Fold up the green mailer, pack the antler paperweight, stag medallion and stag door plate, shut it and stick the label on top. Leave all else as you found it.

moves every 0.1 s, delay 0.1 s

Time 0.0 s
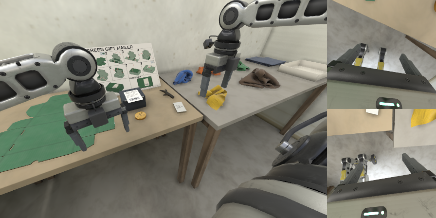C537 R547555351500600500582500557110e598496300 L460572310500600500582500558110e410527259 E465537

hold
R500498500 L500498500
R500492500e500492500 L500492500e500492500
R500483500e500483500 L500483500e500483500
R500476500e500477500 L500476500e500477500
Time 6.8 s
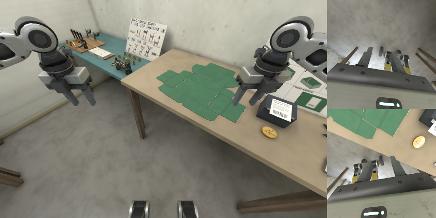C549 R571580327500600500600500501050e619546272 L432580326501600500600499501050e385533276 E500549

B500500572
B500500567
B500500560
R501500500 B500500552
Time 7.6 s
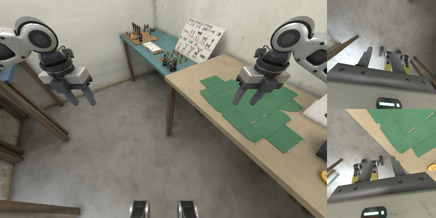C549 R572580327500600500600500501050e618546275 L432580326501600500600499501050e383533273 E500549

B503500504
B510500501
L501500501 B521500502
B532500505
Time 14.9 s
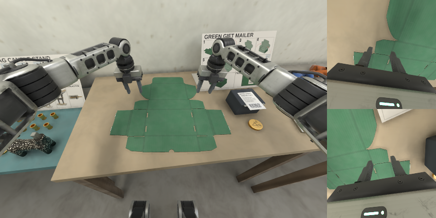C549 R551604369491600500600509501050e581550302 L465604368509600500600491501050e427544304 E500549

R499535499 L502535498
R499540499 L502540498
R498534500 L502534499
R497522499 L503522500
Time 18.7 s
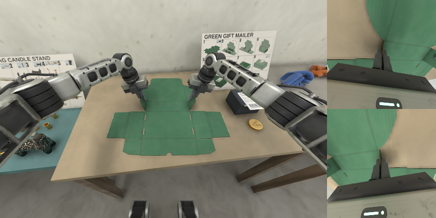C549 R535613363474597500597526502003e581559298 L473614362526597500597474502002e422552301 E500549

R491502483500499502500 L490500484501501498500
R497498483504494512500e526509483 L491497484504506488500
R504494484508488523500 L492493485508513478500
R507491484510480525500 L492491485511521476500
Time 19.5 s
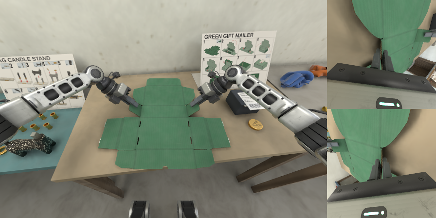C549 R536610350435576501566556550012e599568283 L467610349565576504568444453011e400561283 E500549

R509502489523470502500 L492502489522530498500
R509503491525471499500 L491503491524529501500e492499492
R510504491526473497500 L491504492527527503500
R510505492528474495500 L491505492528526505500
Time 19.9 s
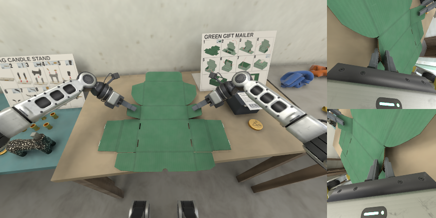C549 R537610347430571503543539582018e603571277 L467610346570571505545461420017e396563278 E500549

R509505494529475494500 L491505494529525506500
R505506495530477493500 L496506494529523507500
R500504495530479494500e511499487 L500503495530521507500
R500503494531482493500 L501503494531519507500
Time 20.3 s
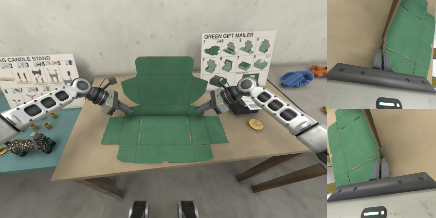C549 R540611344431571512515498599003e608571271 L464611343568572514518501402003e392563272 E500549

R499504493532484493500 L501503494532516507500
R499504493533487492500 L502504494533513508500
R498504493533489492500 L502504493533511509500e488497480
R498504494531489489500 L502503494531511511500e490495485
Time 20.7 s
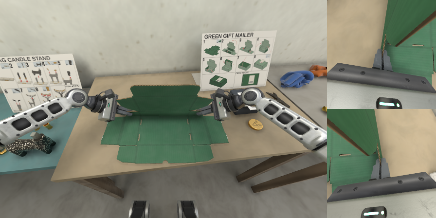C549 R541612341432566533490448585003e613571261 L463612340566566534492552415002e386563263 E500549

R498503496529487486500 L503502496529512514500
R497501498526486481500 L504501498526514518500
R496500499522486480500 L504500500522514520500
R496499501513491486500 L503499501513509514500
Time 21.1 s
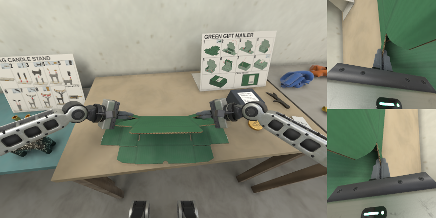C549 R540613340438565544464427559003e616570257 L464613339560565546466573440002e384562261 E500549

hold
L502501502
hold
R499502501499502501500 L502502502499498499500
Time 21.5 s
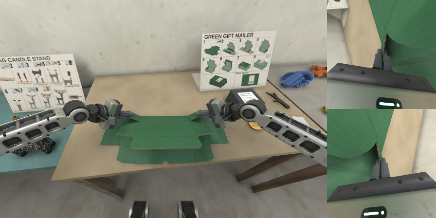C549 R540612340441567545455426551003e616570258 L464612339558567547457573448002e384562261 E500549

R500502501490508509500 L501502502491492491500
R501503502480515517500 L499503503481485483500
R500502503473517518500 L499502504474482482500
R499500505470516514500 L500500505470483485500
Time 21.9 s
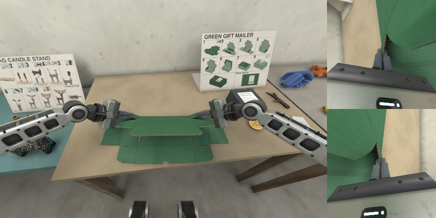C549 R541613341436566539479435573003e615571258 L464613339563566541481565426002e385562261 E500549

R499499507466514510500 L501499508467486489500
R498498508464512508500 L502498509465488492500
R498498507465514507500 L502498508465486493500
R498498504468518505500 L503498505468481495500
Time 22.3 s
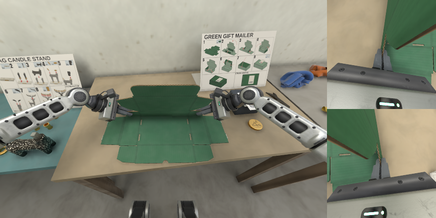C549 R541612343434573518502477597003e609571269 L463612342565573520505523403002e390563270 E500549

R497499499477525503500 L504499499477475497500
R496500495485531499500 L504500495485469501500
R494501491491533496500 L505501491491467504500
R494501491494533494500 L506501491494468506500
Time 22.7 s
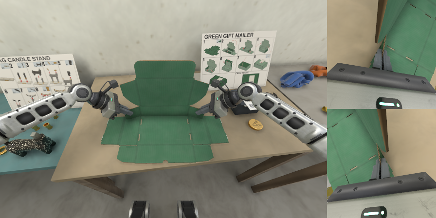C549 R540611342442577526543502590003e611570267 L464611341557577528546498411002e389561269 E500549

R492501491494533492500 L508502491494467508500
R491502491492533490500 L509502491492466509500
R490502491489534490500 L510502492489466510500
R490503492487534490500 L511502493487466510500
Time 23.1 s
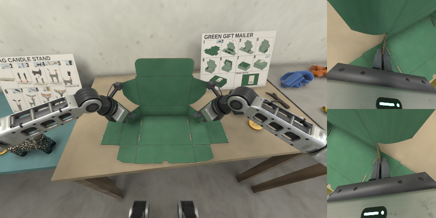C549 R536611338472587540585503552003e607573269 L468611337527587540586497450003e392564272 E500549

R489504493485533491500 L512503494485466509500
R489504494484533492500 L512504495484466508500
R488505494482533494500 L512505496482467506500
R487506495480533496500 L513506496481467504500
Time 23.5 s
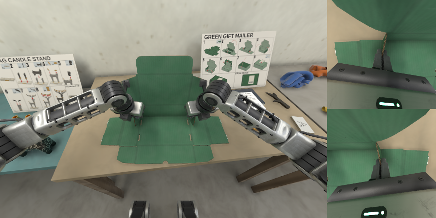C549 R532611337495595531599502511003e591578280 L472611335504595530600498492003e408570284 E500549

R487507496479534499500e462500524 L513506497480467501500
R486507498479534503500e475489524 L513506499480466497500
R486507500480534506500e487481523 L514506501480465493500e526502511
R487506502481535508500e494478519 L514506503481464491500e519498509
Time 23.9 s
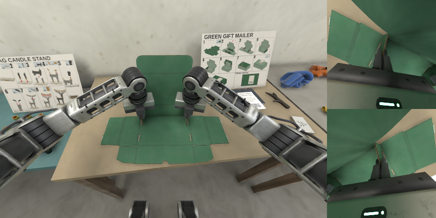C549 R526611336503600501591497459004e579574291 L479611335497600500590502544004e423571292 E500549

R488505505484536510500e497483513 L513505506484464490500e511495507
R488504509487538511500e496495505 L511504509487463489500e507499503
R490504511489539512500e496505498 L510504511490462488500
R492504512491538513500 L509504512492462488500
